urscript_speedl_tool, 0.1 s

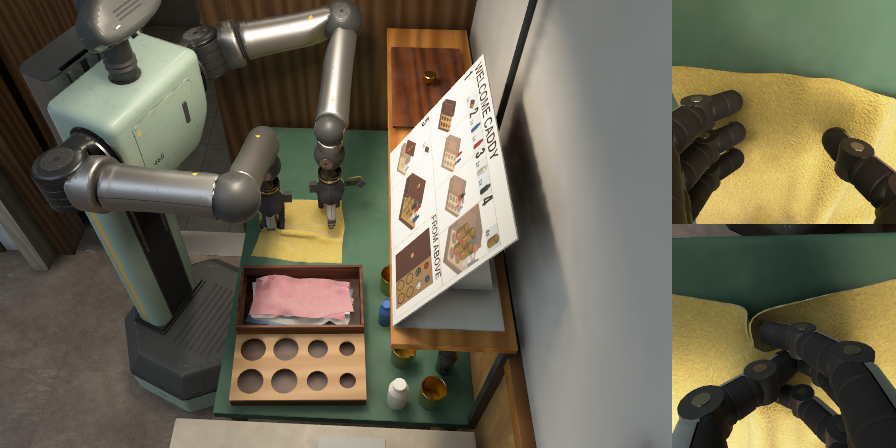R -175 1245 987, 0 100 1, -1 -1 100, 0, tips 0 0 140, 23 -6 143, 0 9 148, -23 -8 143. L -19 1232 1014, 0 100 1, 8 1 -100, 53, tips 0 36 145, 23 -36 147, 0 -34 147, -23 -36 147. Base. Camera 2065, 0 78 62, 100 0 0

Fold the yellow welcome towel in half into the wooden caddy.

speedl(in_tool([0.000, 0.000, 0.000, 0.00, 0.00, 0.00]), a=5) # right
rq_move(255) # right
set_thumb([0.000, 0.000, 0.000]) # right
set_index([0.000, 0.000, 0.000]) # right
set_middle([0.000, 0.000, 0.000]) # right
set_ring([0.000, 0.000, 0.000]) # right
speedl(in_tool([-0.007, 0.049, 0.004, 0.00, 0.00, 0.12]), a=5) # left
rq_move(149) # left
set_thumb([0.000, 0.000, 0.000]) # left
set_index([0.000, 0.011, 0.000]) # left
set_middle([0.000, 0.000, 0.000]) # left
set_ring([0.000, 0.000, 0.000]) # left
set_base([0.000, 0.000, 0.00])
